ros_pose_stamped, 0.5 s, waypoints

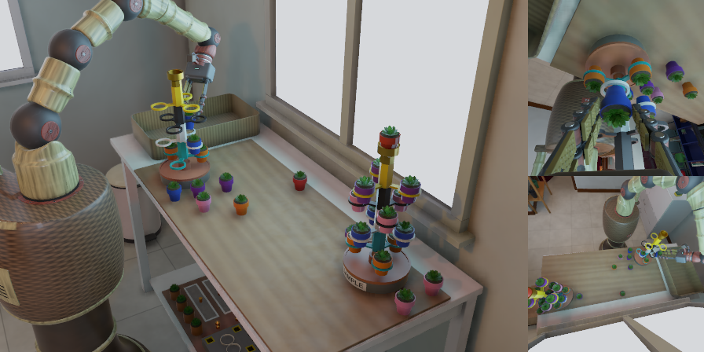R 581 -23 218, -64 -21 -73, 30 -95 1, 46. Base. Camera -667 -1322 992, 68 53 -50, 61 -79 -2
pose: {position: {x: 0.5814, y: -0.0227, z: 0.2177}, orientation: {x: 0.921, y: 0.139, z: -0.359, w: 0.061}}
gripper: {position: 0.0464}
base: {forward: 0.0000, left: 0.0000, turn_left: 0.000}

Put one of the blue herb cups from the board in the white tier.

pose: {position: {x: 0.5712, y: -0.0261, z: 0.1998}, orientation: {x: 0.923, y: 0.139, z: -0.355, w: 0.058}}
gripper: {position: 0.0437}
base: {forward: 0.0001, left: 0.0001, turn_left: 0.000}
